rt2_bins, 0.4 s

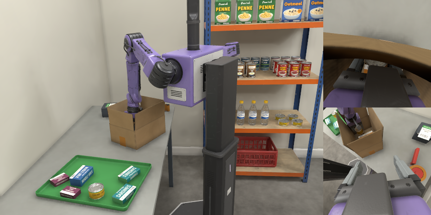R 425 -267 298, 20 71 -67, 96 -26 0, 94. L 391 153 77, 0 26 -96, 100 0 0, 65. Base. Camera -673 1216 777, 57 -74 -35, -80 -60 -4

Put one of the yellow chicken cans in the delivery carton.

0 128 128 128 128 128 128 1 128 128 111 128 128 128 90 128 128 128
